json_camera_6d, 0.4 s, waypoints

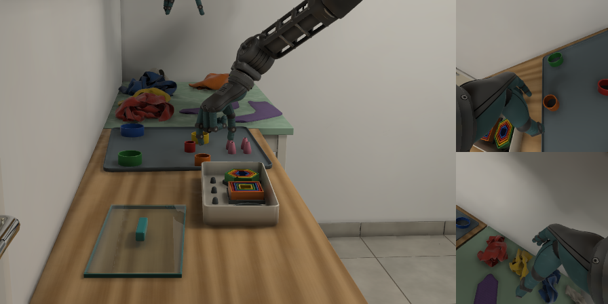R -149 -484 2046, -3 96 27, -99 0 -11, 96, tips 15 -12 123, 21 106 124, 4 106 125, -13 107 122. L -30 -35 1457, -1 96 28, 84 -14 53, 46, tips 15 -5 124, 15 -89 126, 6 -43 74, -10 -40 66. Base. Camera 447, 2 -96 -27
{"right": {"position": [-0.149, -0.484, 2.046], "rotation": [0.106, 0.268, -0.958, -0.994, 0.000, -0.110], "gripper": 0.096, "thumb": [0.015, -0.012, 0.123], "index": [0.021, 0.106, 0.124], "middle": [0.004, 0.106, 0.125], "ring": [-0.013, 0.107, 0.122]}, "left": {"position": [-0.030, -0.035, 1.457], "rotation": [-0.548, -0.242, 0.801, 0.836, -0.145, 0.529], "gripper": 0.046, "thumb": [0.015, -0.005, 0.124], "index": [0.015, -0.089, 0.126], "middle": [0.006, -0.043, 0.074], "ring": [-0.010, -0.040, 0.066]}, "base": [0.000, 0.000, 0.000]}

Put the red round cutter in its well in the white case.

{"right": {"position": [-0.149, -0.484, 2.046], "rotation": [0.107, 0.267, -0.958, -0.994, 0.000, -0.110], "gripper": 0.096, "thumb": [0.015, -0.012, 0.123], "index": [0.021, 0.106, 0.124], "middle": [0.004, 0.106, 0.125], "ring": [-0.013, 0.107, 0.122]}, "left": {"position": [-0.102, -0.057, 1.597], "rotation": [-0.547, -0.246, 0.800, 0.837, -0.137, 0.530], "gripper": 0.046, "thumb": [0.015, -0.005, 0.124], "index": [0.015, -0.089, 0.126], "middle": [0.006, -0.043, 0.074], "ring": [-0.010, -0.040, 0.066]}, "base": [0.000, 0.000, 0.000]}
